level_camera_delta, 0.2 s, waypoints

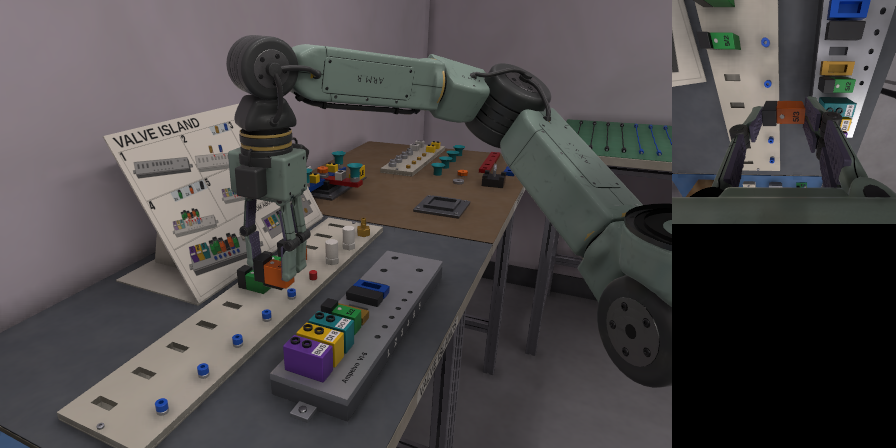R -90 294 602, -1 100 1, 89 1 -46, 51. Base. Camera 425, -1 38 93, 100 2 0

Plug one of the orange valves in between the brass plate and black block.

R548502512499500499491
